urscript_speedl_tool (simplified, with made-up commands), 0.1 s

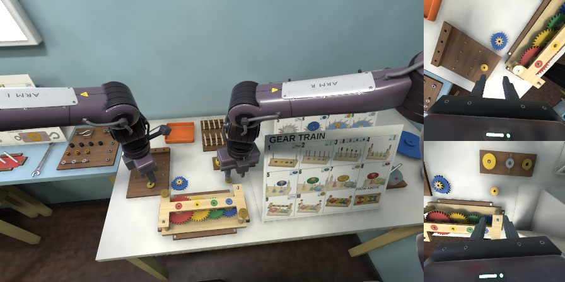R 73 534 323, 0 100 -1, 97 0 26, 38. L -196 532 324, 0 100 0, 55 0 -84, 38. Base. Head -6 49. Camera 667, 0 75 66, 100 0 0

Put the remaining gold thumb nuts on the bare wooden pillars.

right: speedl(in_tool([0.129, 0.030, 0.168, -0.03, 0.04, -0.85]), a=5)
right: rq_move(167)
left: speedl(in_tool([-0.001, -0.098, 0.138, -0.02, 0.00, -1.54]), a=5)
left: rq_move(167)
set_base([0.000, 0.000, 0.00])
set_head([0.00, 0.00])
